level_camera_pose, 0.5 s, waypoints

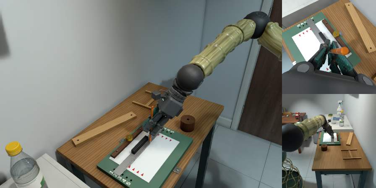R 16 506 566, -58 80 -16, -8 14 99, 6. Base. Camera 1375, -2 53 85, 100 4 0
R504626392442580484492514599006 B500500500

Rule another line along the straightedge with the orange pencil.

R513626404442580485492513599000
